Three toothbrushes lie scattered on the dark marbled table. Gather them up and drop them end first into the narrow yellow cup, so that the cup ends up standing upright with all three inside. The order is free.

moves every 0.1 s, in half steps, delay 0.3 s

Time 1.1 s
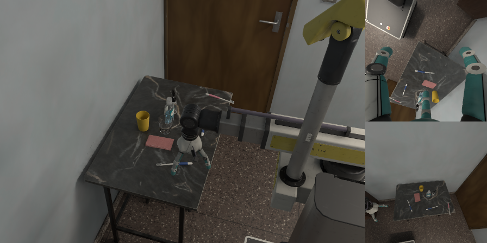C544 R513792492500600500404500528142t500418647i571541647m429541647e538730486

hold
R501500502495504504500t500504500i497498500m503498500
R503498508490512512500t500507500i494497500m506497500
R506496517482522519500t500510500i492495500m508495500
R507490525475532526500t500510500i491495500m509495500
R509482537473542531500t500508500i491495500m509495500
R513474548470548534500t500506500i491495500m509495500
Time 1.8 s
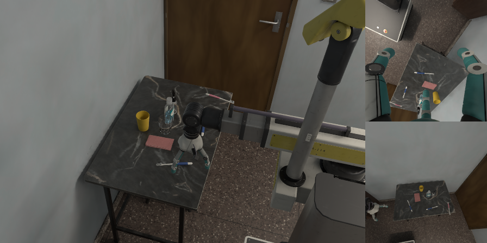C544 R513792493494600495406496534136t500424647i566538647m434538647e541730489

R515468560467552533500t500505500i491495500m509495500
R518464572469556531500t500506500i491495500m509495500
R520462584470558528500t500507500i491495500m509495500
R523462592469558526500t500508500i491494500m509494500
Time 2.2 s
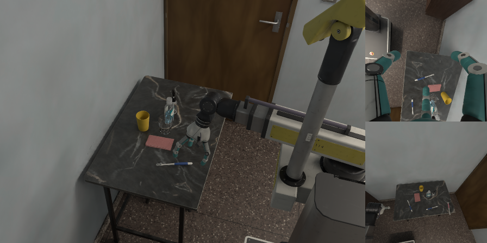C544 R515787501468593480423487563112t500435647i554532647m446532647e555730501

R525464597470554522500t500508500i490494500m510494500
R524466602473552518500t500508500i490494500m510494500
R525470604476548515500t500508500i490494500m510494500
R527474605475546513500t500508500i490495500m510495500
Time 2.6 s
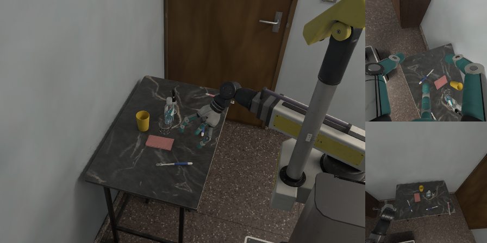C544 R518779520442579479459494591089t500444647i544525647m457525647e573730515

R525476606476544511500t500508500i490494500m510494500
R526480608476540509500t500509499i490494499m510494499
R528482607477538508500t500510499i495497499m505497499
R528484607477536508500t500511500i495497500m505497500
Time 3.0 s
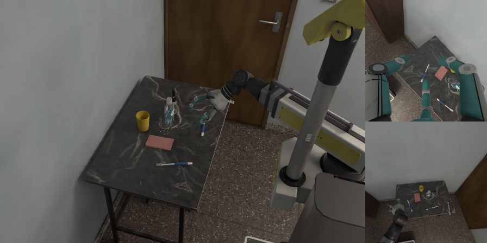C544 R524772543428568487492510599063t500454647i532518647m469518647e584730529

R528486607479536506500t500511500i496498500m504498500
R529488609479534506500t500508500i499500500m501500500
R529490609479532506500t500508497i487493495m513493495
R531492608479530507500t500501500i499499500m501499500
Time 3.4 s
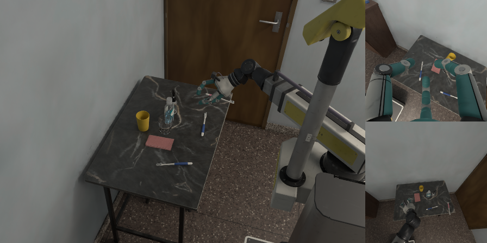C544 R529768566421562497518528594043t500467647i524514647m476514647e591730544

R530492606479530507500t500502501
R531494608479530506500t500507498i493496497m507496497
R531492608477528506500t500500501i502501501m498501501
R531492608477528506500t500501500i499500500m501500500
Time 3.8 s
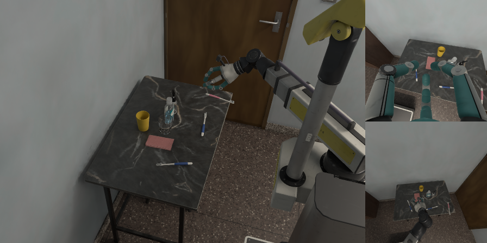C544 R536766589419558505537544582029t500474646i518510645m482510645e596730561

R532494607479528506500t500497501i506504502m494504502
R532494607479528506500t500499501i504502501m496502501
R532494607479526507500
R532492607479526507500
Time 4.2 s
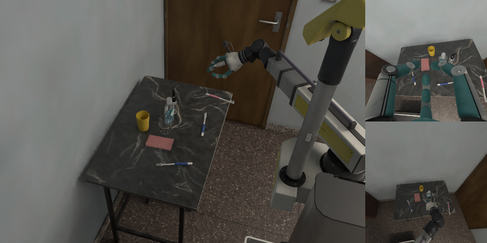C544 R542765613418556513550558564027t500476646i518510646m482510646e601730579

R532492607478526510500
R532492607478526510500
R535492609478526510500
R534490607479526512500
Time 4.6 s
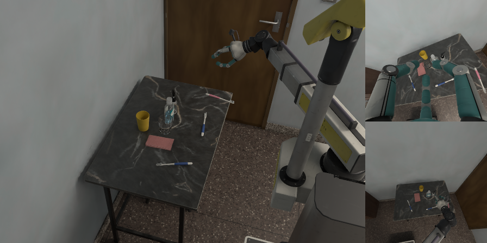C544 R549763636418554519556570543033t500475647i521512646m479512646e606730597

R534488605479526514500
R534488607478526514500
R534486607478526514500
R534486607478526516500
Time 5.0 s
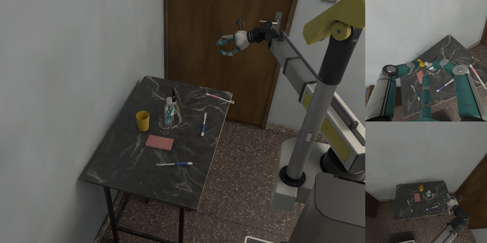C544 R556761659418550526556580520033t500475647i521512646m479512646e612730616

R532484599481524518500
R528486588483522517500
R523486570486518514500
R516488550489514510500
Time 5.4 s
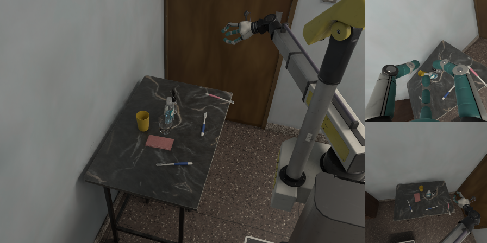C544 R564759682418546534547588497033t500475647i521512646m479512646e618730634

R510494528494508506500
R504496511
hold
hold
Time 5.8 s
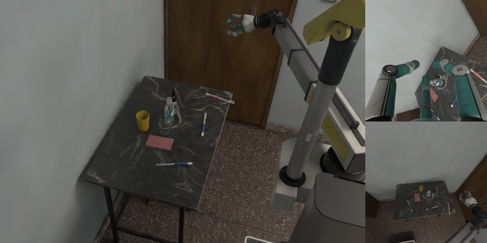C544 R568756696418542539538591482033t500475647i521512646m479512646e622730646

hold
R500502500
R500506500
R500514500e500512500
R502520499e499520498
R502526499e500526500
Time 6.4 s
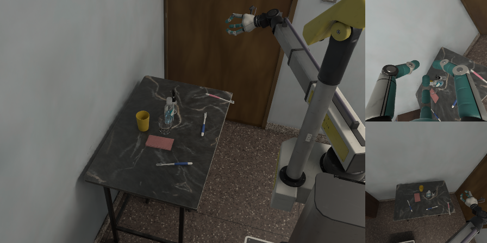C544 R568756696418542539537591482033t500475647i521512646m479512646e622730647

R500534500e500534500
R500540500e500540500
R500546500e498542501
R500552500e498544501
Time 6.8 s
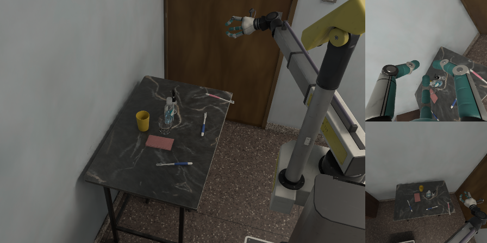C544 R568761696418541539537591482033t500475647i521512646m479512646e623734647

R500558500e496546501
R500558500e496544501
R500554500e498544501
R500552500e500544500
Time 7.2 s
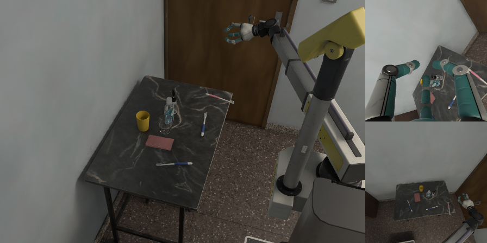C544 R568771696418542539538591482033t500475647i521512646m479512646e622744647

R500550500e500544500
R500548500e499544498
R502552499e500544500
R502552499e500544500
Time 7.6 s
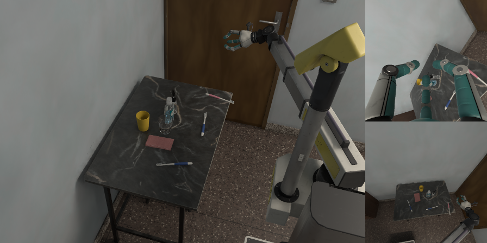C544 R568781696419543539539590481033t500475647i521512646m479512646e622754647

R500552500e500544500
R500552500e498544501
R500552500e498544501
R500550500e500544500
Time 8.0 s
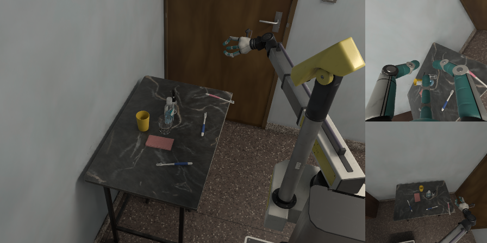C544 R568791696419543539539590481033t500475647i521512646m479512646e622764647

R500550500e500544500
R500552500e500544500
R500552500e500544500
R500550500e500544500
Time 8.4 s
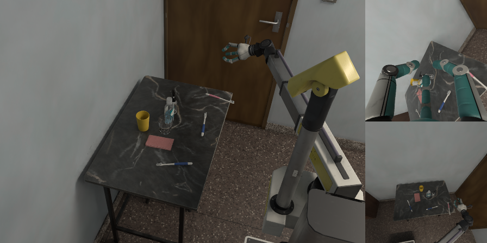C544 R568801696419543539539590481033t500475647i521512646m479512646e622774647

R500550500e500544500
R502550499e500544500
R502550499e500544500
R500550500e500544500
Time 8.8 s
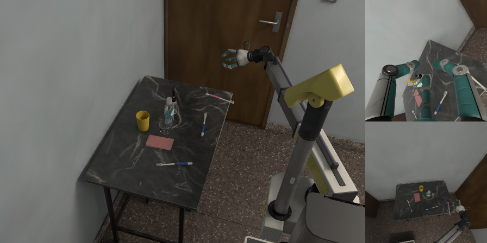C544 R568811696419543539539590481033t500475647i521512646m479512646e622784647

R500550500e498544501
R500554500e498544501
R500552500e498544501
R500552500e498544501
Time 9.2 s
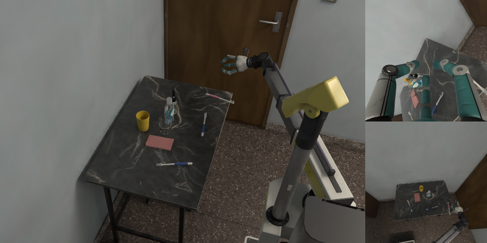C544 R568821696418543539539590481033t500475647i521512646m479512646e622794647

R500550500e500544500
R500552500e500544500
R500550500e500544500
R500550500e500544500
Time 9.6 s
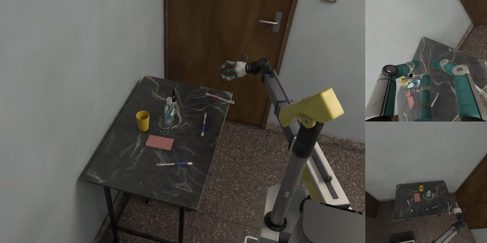C544 R568831696419543539539590481033t500475647i521512646m479512646e622804647

R500550500e500544500
R502552499e500544500
R502550499e500544500
R500546500e500544500
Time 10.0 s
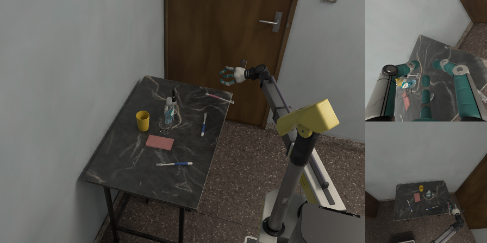C544 R568841696418543539539590481033t500475647i521512646m479512646e622814647

R500540500e502544499
R500534500e501538497
R500524500e500526500
R500516500e500516500
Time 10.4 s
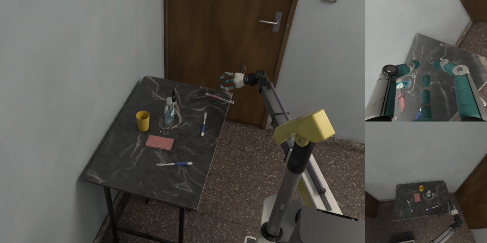C544 R568851696418542539538591482033t500475647i521512646m479512646e622824647

R500508500
hold
hold
R500502500
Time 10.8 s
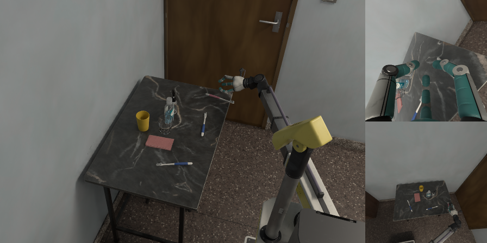C544 R568856696418541539537591482033t500475647i521512646m479512646e622830647

R500506500
R500508500
hold
hold
R500502500
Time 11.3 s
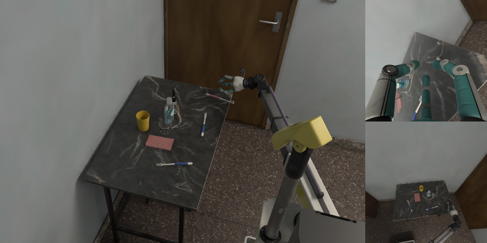C544 R568856696418542539537591482033t500475647i521512646m479512646e622831647

R500510500e499512498
R502524499e499526498
R502540499e500536500
R500554500e498544501
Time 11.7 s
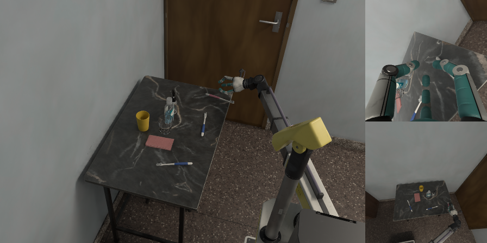C544 R568857696418541539537591482033t500475647i521512646m479512646e622831647

R500558500e496546501
R500556500e496546501
R500548500e500544500
R500536500e501542497
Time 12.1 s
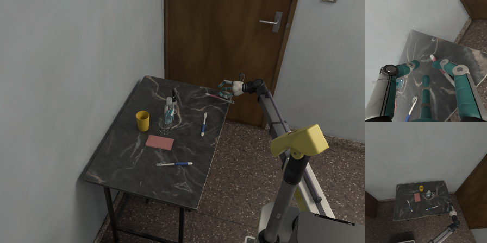C544 R568866696418542539538591482033t500475647i521512646m479512646e622839647

hold
hold
hold
hold
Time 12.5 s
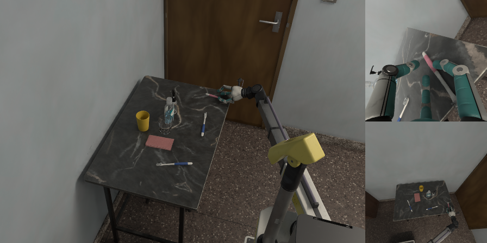C544 R568875696418542539537591482033t500475647i521512646m479512646e622848647

hold
R490504502499500498500
R482510504498498494500
R477514506497498492500
R477518506495498491500
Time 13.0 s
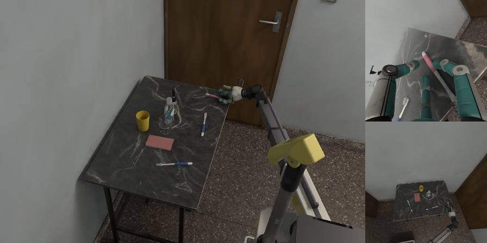C544 R568875696418541539537591482033t500475647i521512646m479512646e623849647

R479522506494498489500
R483524506493498488500
R491522503495500487500
R491522503496500489500
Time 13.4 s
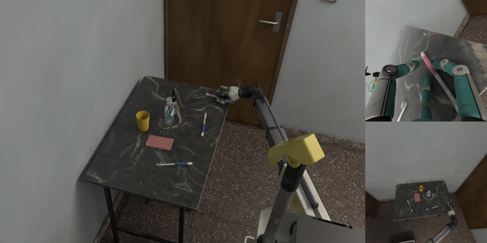C544 R564877697419546537542589481033t500475647i521512646m479512646e618849649

R491518503i502508502m499511502
Ri502513504m499516504
R498508505500500500500t500501499i501516504m499519504
Rt500501500i501519505m498522506
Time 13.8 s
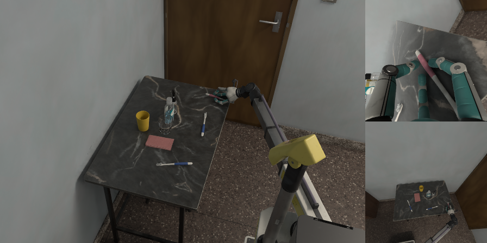C544 R563881697423554535549584477029t500475647i521500644m479500644e615849651

Rt500501500i501521505m497524506
R496506506i501523504m497526505
R496506506i501525504m497528504
Ri501527504m497530504
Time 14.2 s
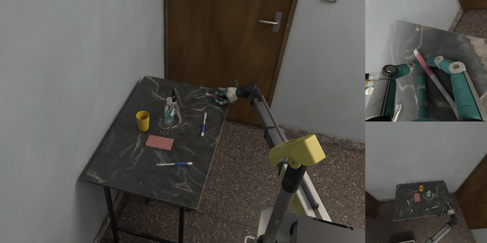C544 R563881697424554535549584477029t500476647i522497644m480498643e615849651

R496504506i501528504m497532504e496494501
R496500506i501530504m496533504e496488501
R495498504i501531503m496534503e498488501
Ri501530502m496533503e500494500
Ri501529502m496533502
R501508502i500529501m495530502
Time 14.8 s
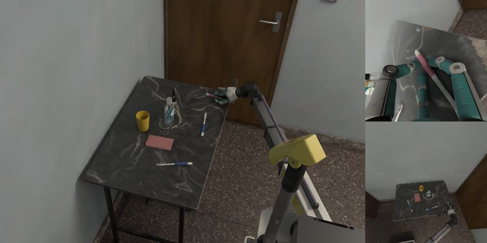C544 R563881697424554535549584477029t500476647i522502646m479502645e614848651

R503510503i499529501m495531502
Ri499530501m496532502
Rt500503500i497514502m501514503
R504512501t500505500i495504501m504504501
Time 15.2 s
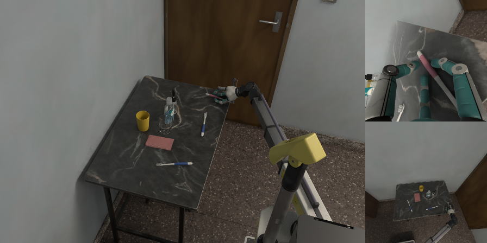C544 R562879698423553536548585477031t500476647i522508646m479508646e614847651

R502512499t500505500i495503501m505503501
Rt500505500i494503501m507504501
R499504503t500505500i493504501m507504501
Rt500505500i493504501m507504501
R499502503t500505500i493504501m507504501
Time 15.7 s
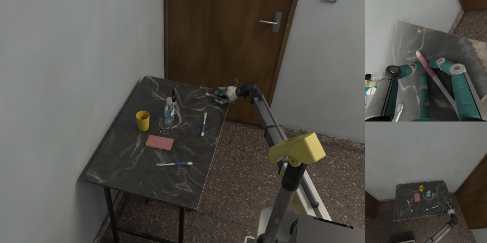C544 R563880698424554535549584477024t500481647i520504646m480503646e615847651

Rt500505500i493504501m507504501
R497500499t500505500i493503501m507503501
Rt500505500i498506500m502506500
R498502501t500502499i494503499m505503499
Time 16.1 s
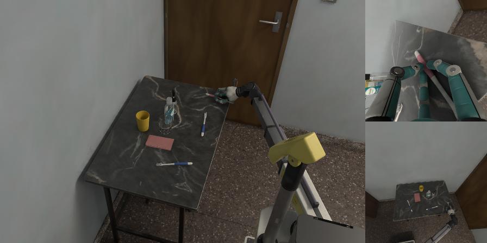C544 R563881698424554535549584477012t500487647i514501646m486501646e615847651

Rt500509495i484497492m515497493
Rt500516490i475491484m524491485
Rt500520487i470489479m529489480
Ri472491481
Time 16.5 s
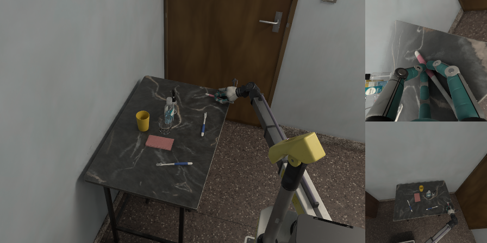C544 R563880698424554535549584477007t500491647i513502647m488502647e615847651

R500502500
Rt500517489
Ri471491480
hold
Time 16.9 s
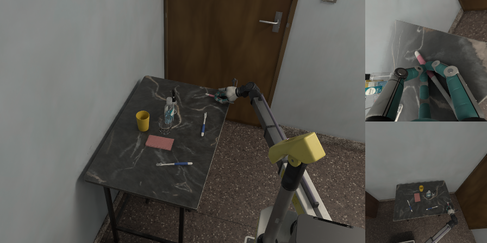C544 R563881698424554535549584477003t500494645i511500646m490500646e614847651

R500500500
R500494500e499492503
R500484500e499480503
R500470500t500517489i472490481e499468503
R500458500e500462500
R500448500e502456499
R500440500e504454499
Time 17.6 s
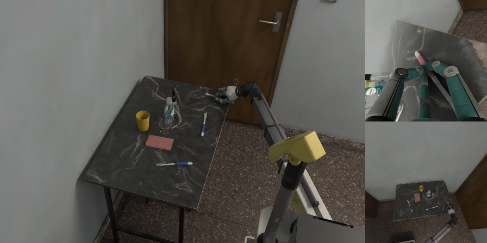C544 R563879698424554535549584477002t500495645i511501646m490500646e614846651

R500442500e504454499
R500448500e502456499
R500448500e502456499
R500448500e502456499
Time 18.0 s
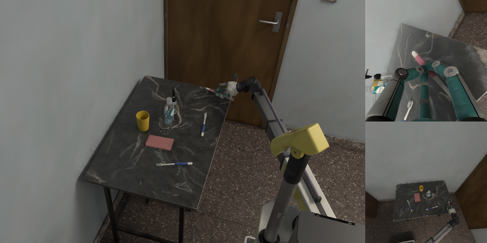C544 R563869698423553535548585478001t500496644i511501646m490500646e615836651

R502450499e500456500
R502448499e502456499
R500448500e500456500
R500448500e500456500
